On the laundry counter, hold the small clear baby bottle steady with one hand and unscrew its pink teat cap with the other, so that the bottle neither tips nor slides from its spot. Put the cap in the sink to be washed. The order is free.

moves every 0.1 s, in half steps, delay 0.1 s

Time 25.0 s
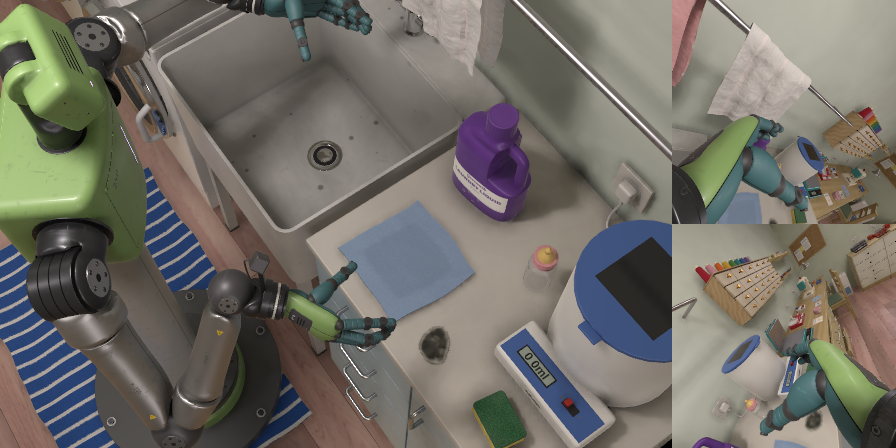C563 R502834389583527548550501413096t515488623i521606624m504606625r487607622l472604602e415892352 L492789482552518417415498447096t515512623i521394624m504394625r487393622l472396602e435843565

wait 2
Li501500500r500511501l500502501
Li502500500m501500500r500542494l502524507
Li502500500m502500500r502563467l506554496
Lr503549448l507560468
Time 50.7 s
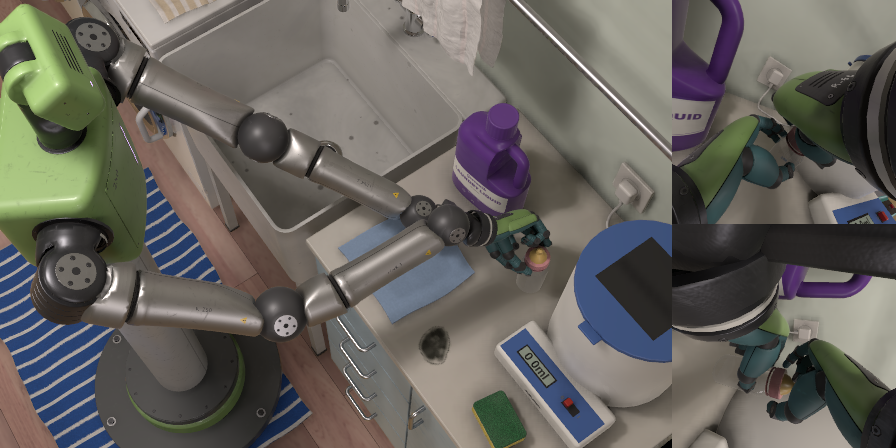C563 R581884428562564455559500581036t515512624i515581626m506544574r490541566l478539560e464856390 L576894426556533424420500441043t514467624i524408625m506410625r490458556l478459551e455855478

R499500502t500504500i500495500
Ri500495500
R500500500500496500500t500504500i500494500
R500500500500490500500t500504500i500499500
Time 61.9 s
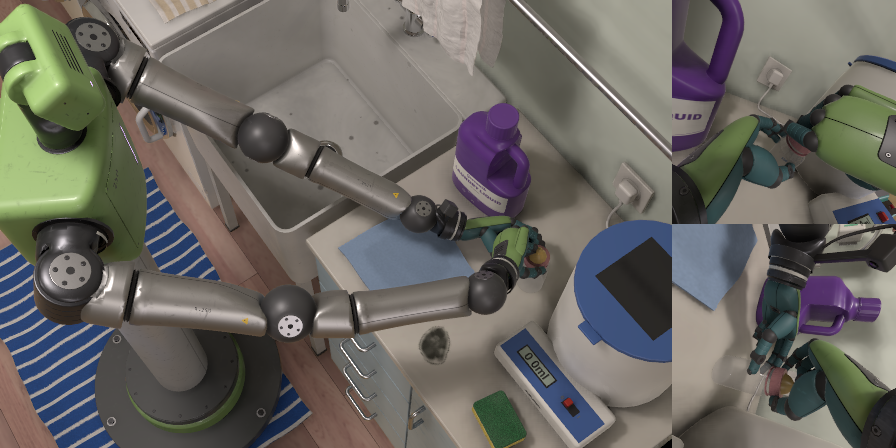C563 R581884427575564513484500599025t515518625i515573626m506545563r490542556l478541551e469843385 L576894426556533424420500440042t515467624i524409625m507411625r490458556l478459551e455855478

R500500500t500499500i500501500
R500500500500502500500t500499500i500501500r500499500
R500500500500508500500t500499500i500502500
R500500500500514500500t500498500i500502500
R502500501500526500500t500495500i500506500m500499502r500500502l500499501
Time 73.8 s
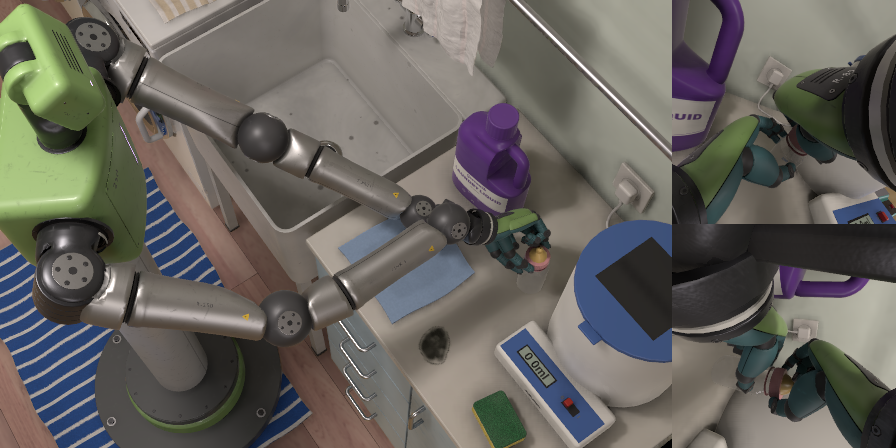C563 R581884428562564455558500581027t515516624i515574626m507543574r490540566l478539559e467850385 L576894426556533424420500441042t515468624i524409625m506411625r490457556l478459551e455855478

R497500495500460500500t501518497i502483496l501501497
R497502495502458501500m500500497r500500497
R497500495502456501500t501518496i502482496m500500497r500500497l501500498
R497500495500454500500m500500497r500500497l500500498
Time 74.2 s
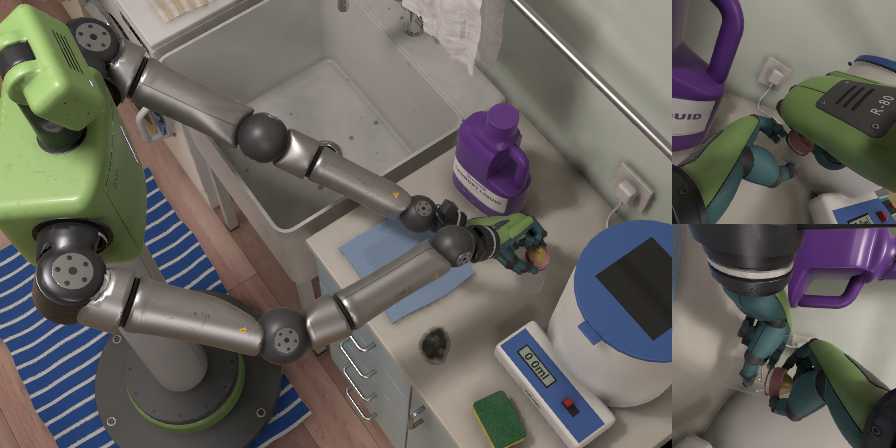C563 R581884428572564473535500594025t514518624i515572625m507543571r490540563l479540557e466849377 L576894426556533424420500441042t515468624i524409625m506411625r490457556l478459551e455855478

R498500493500454500500t502518497m500500497r500500497l500500498
R500498494500456500500
R500498494500458500500t502517497m500500497r500501497l500501498
R500498497500462500500
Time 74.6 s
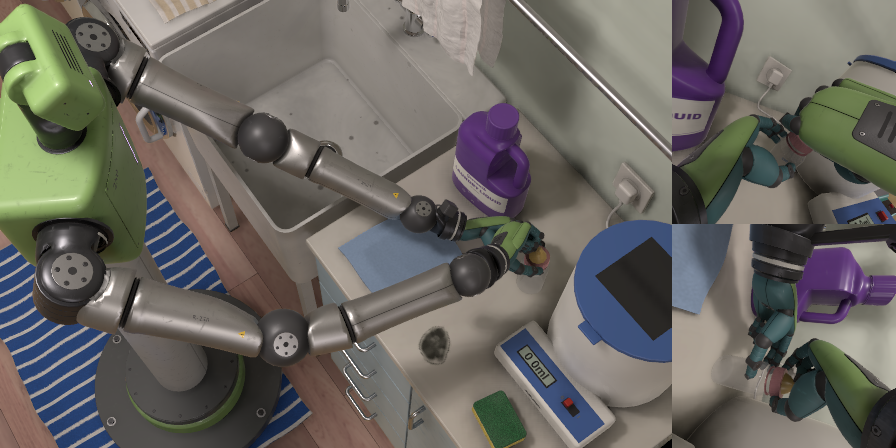C563 R581884427576564498503500600024t514519624i515573625m507543567r490540560l479540554e466848377 L576894425556533424420500441042t515468624i524409625m506411625r490458556l478459551e455855478

R498500499501472498500m500500497l500501498
R499500502501484498500m500501498r499501498
R500498500500492500500
R500496500m500501499r500501499l500501499
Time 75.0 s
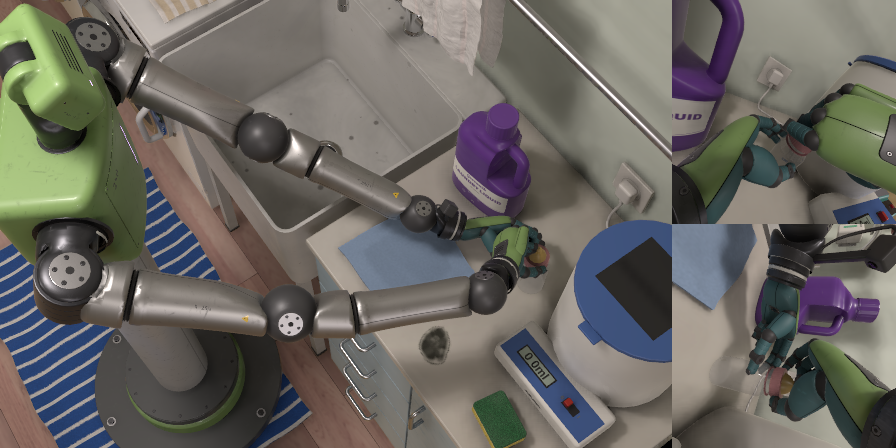C563 R581884427576564514482500598025t515518624i515573625m507544564r490541557l478541552e469841385 L576894426556533424420500441042t515468624i524409625m506411625r490457556l478459551e455855478

R500492500
R500494497r500502499
hold
R500498500
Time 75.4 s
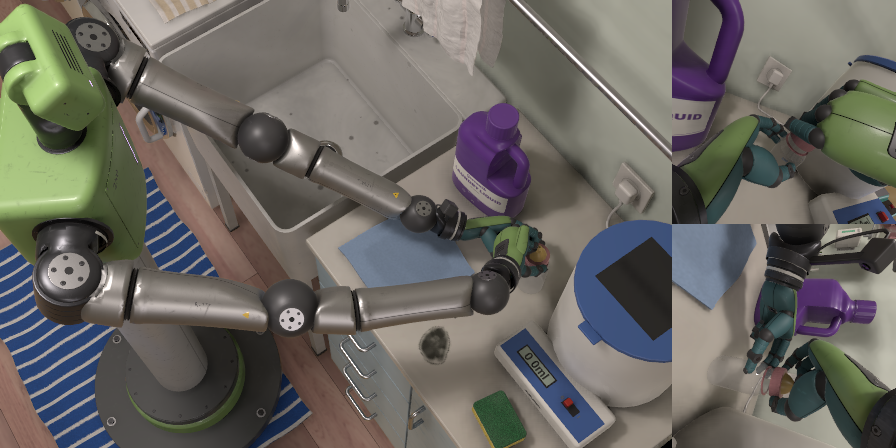C563 R581882427575564515481500598025t515518624i515572625m507545563r490542556l478542551e470840386 L576894426556533424420500440042t515468624i524409625m506411625r490457556l478459551e455855478

hold
R500500500
Lt502481494i499510500m500509499
Lt500494498i500503500m500503500
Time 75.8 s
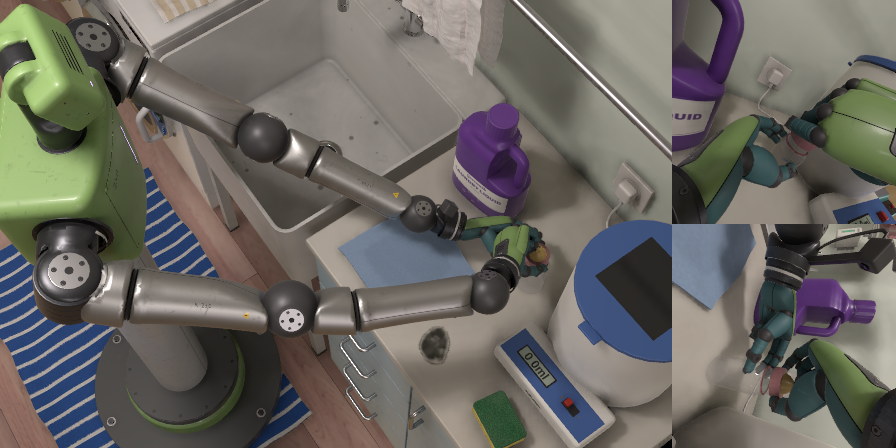C563 R581882427575564515481500598025t515518624i515572625m507545563r490543556l478542551e470840386 L576894426556533424420500441042t515468624i524409625m506411625r490457556l478459551e455855478

L500500503t500501500i500499500m500499500
L503498505t500501500i500499500m500499500
L503498508t500501500i500498500m500498500
R500498500 L502498510t500501500i500497500m500498500
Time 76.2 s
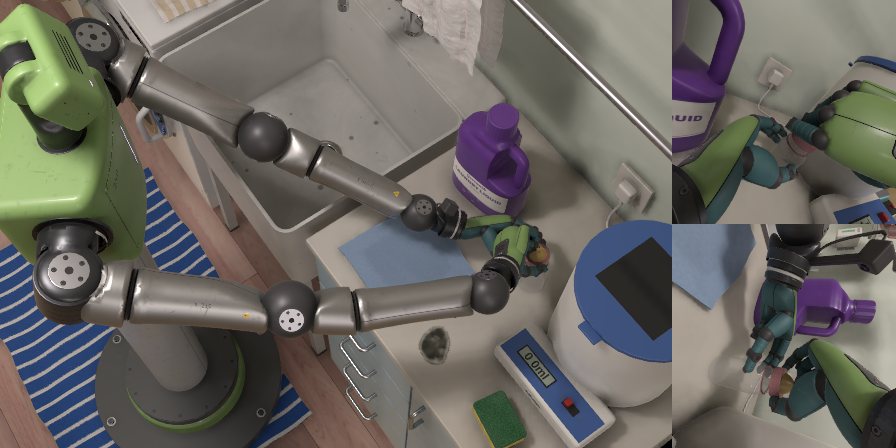C563 R581882427575564515481500598025t515518624i515572625m507545563r490543556l478542551e470840386 L576894426556533424420500441047t515470625i524408625m506410625r490457556l478459551e455855479

L501498511t501507500i500495500m500495500r500501501l500501501
R500492500 L499494513t501520500i500494501m500490500r500503503l501502503
R500484500 L497494513t500529500i500492500m500486500r500502506l500501505
R498468499 L491492513500498500500t500525500l500501503
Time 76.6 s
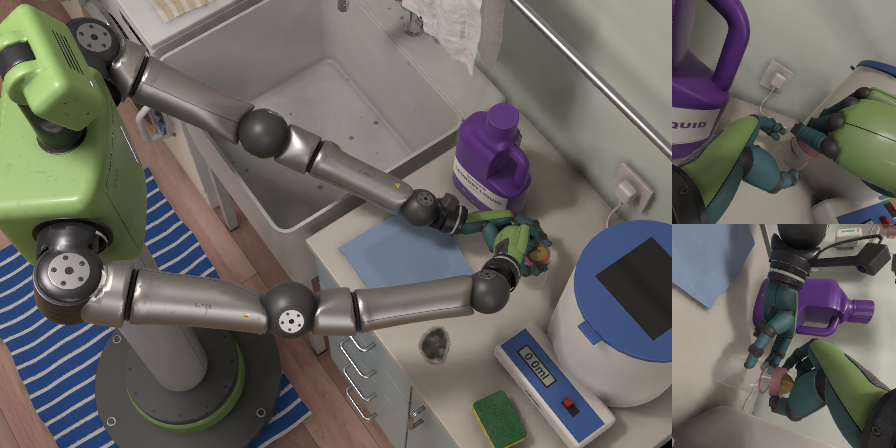C563 R581881427575564515481500598025t515518624i515572625m507545563r490543556l478542551e470840385 L576893429556533424420500440068t515484625i524400626m506401625r490460558l479460553e455857482

R495458496 L485486511502498501500t500515499i500495499r500500503l500500502
R480462480500502500500e487516433 L470476513503498503500m500499500r500500502l501500502e494530577
R462474467 L456470517506498505500i500499500m500502500r500500502e492524594
R446492456500502500500 L442460518512504508500i499500500m500503500r500500502l500500502e494510604
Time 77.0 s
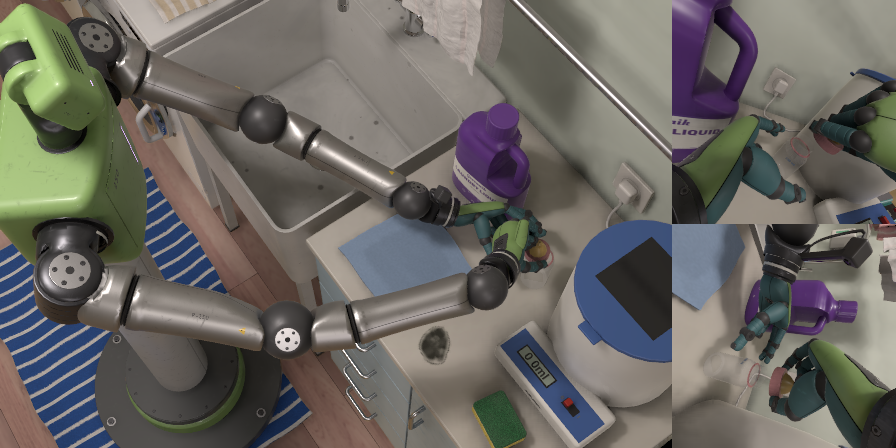C563 R578873424575564514482500598025t515518624i515572625m507545563r490543556l478542551e468841377 L572889432557535426421500439094t515504625i524396625m506394625r490460563l479461556e453864494

R439506452500502500500 L433448519518510510500i500502501m500504500r500500502l500500502e500490606
R433522452500502500500 L437454517524516513500i500503501m500504500r500500502
R432530459500502500500 L451468511526520512500i500503500m500505500l500500502
R434542469500502500500 L465480507529522509500m500505500
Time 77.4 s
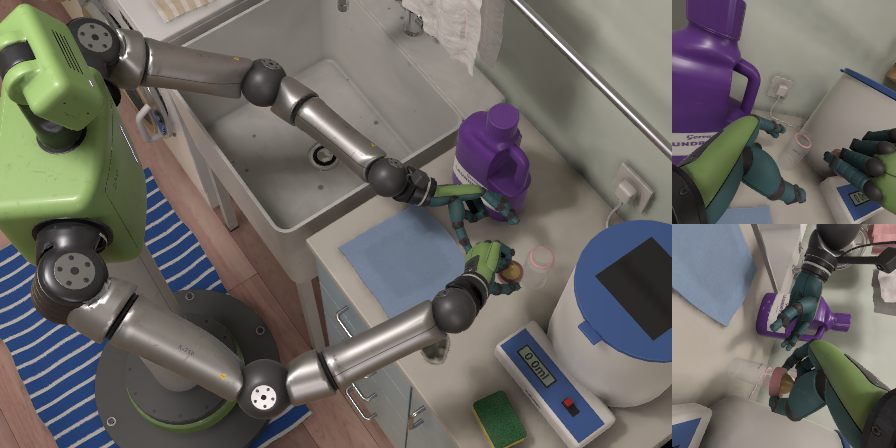C563 R564876414576564512484500599025t515518624i515572625m507545563r490543556l478542551e459850355 L558881436549550428416502445090t515504624i524398626m506399625r490460566l478461559e453863516

R436552479500502500500 L472484508529522509500i500502499m500503500e512460535
R440560487500502500500 L473486506529522509500i501500499
R444564494500502500500 L473488503529524509500i501498498
R450566496500502500500 L473490503529524509500i500497498
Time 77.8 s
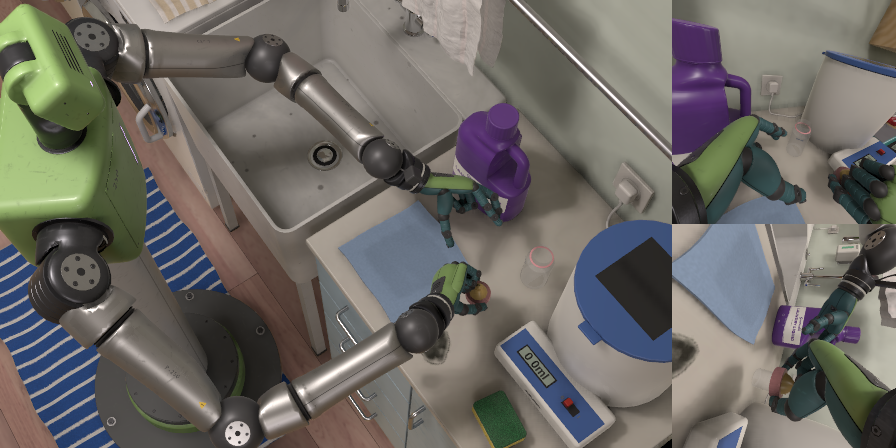C563 R551887410576564511486500599025t515518624i515572625m507545563r490543556l478542551e447858343 L551879438533568434408507461085t515504624i524405627m506402625r490460566l478461560e456855524

R453566496e461520474 L473490503529522509500i500496498
R462560498502502501500 L472488505529522509500i500496498
R474552499 L473488503527522508500i501496498
R487544499 L476492503525520508500i501496498
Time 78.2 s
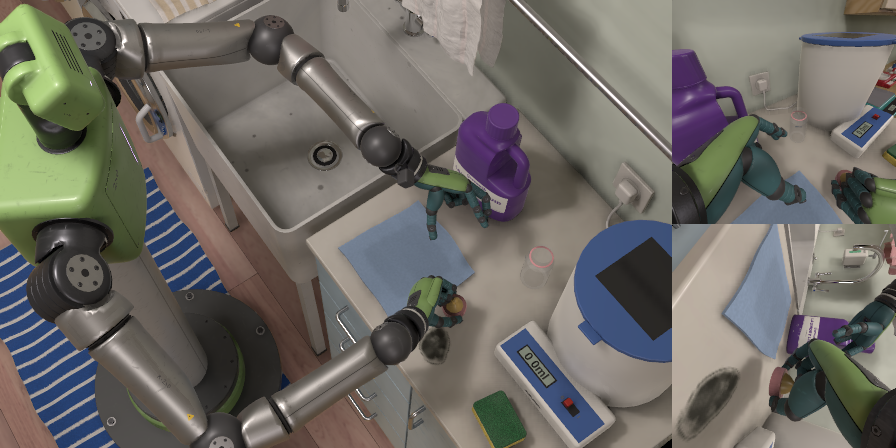C563 R541900410576564510487499599025t515518624i515572625m507545563r490543556l478542551e439863337 L544877439519582447403508478085t515504624i523406628m506402625r490460566l478461560e458845528

R494536498 L479494503520516507500i500496498
R498526499 L486496501515510505500i500496498
R499520502 L492496501510506504500i500496498
R502514501 Li501496498
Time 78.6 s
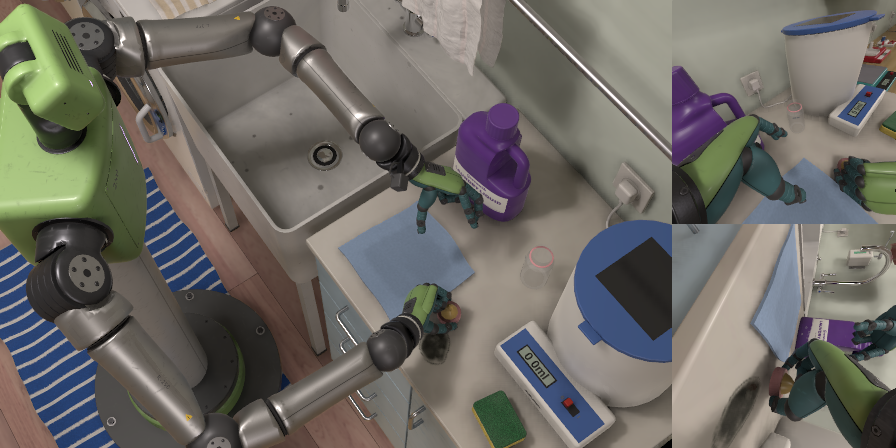C563 R540908409576564510487499599025t515518624i515572625m507545563r490543556l478542551e437866338 L540877440510590457401506489085t515504624i523406628m506402625r490460566l478461560e460840529

R500512500 L499500502502502501500i501496498
R500508500 Li500496498
R500504500 L500500500i500495498
Li500495498
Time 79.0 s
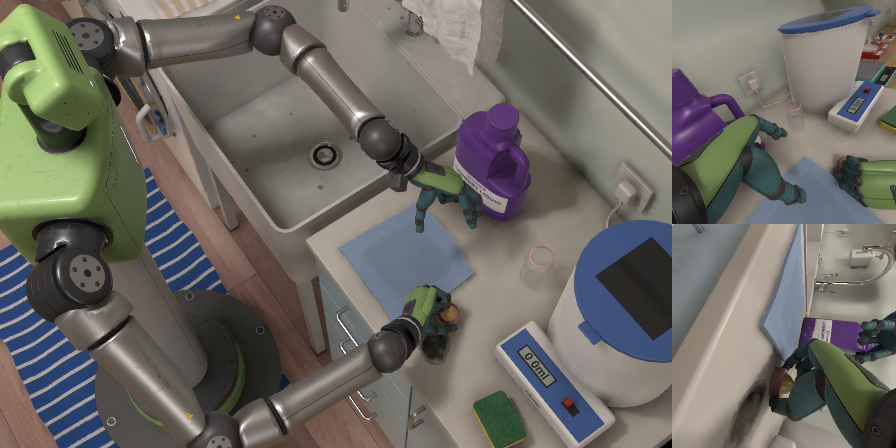C563 R540910409576564510487499599025t515518624i515572625m507545563r490543556l478542551e436868339 L539876440509590458401505491085t515504624i523406628m506402625r490460566l478461560e460839528

Li501495498
Li501496498
Li500496498
Rt502515497i502485497 Lt500498500i500492498m500502500
R500502500t501506499i501494499 Lt500495500i500497498m500505500
Rt500499500i500501500 Lt500495500i500503498m500505500
R500502500 Lt500495500i500508499m500505500
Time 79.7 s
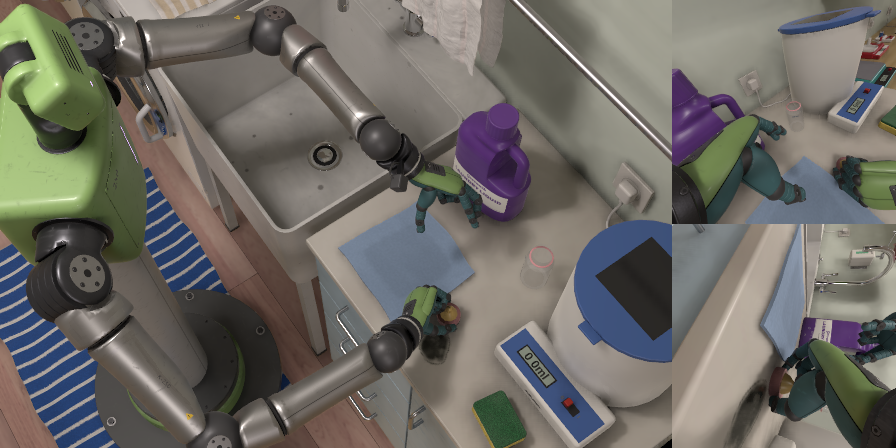C563 R540910409576564510487500599026t515518624i515573625m507545563r490543556l478542551e436868339 L539876440509590458401505491083t515502624i524402627m506405625r490460566l478461560e460839528

Rt500499500i500501500 L501502498i500497499m500502500
Rt500498500i500502500 L500502497503502500500t500487501i500501501m500507500r500500498l501500498e503490497
R498498499t500496500i500505500m500500501 L500502497t500498500i500504500m500502500r500499500l501500500
R493492499t500491500i500510500m500499505r500499502l500499501 L501500496502502501500t500493500m500504500r500500499l500500499
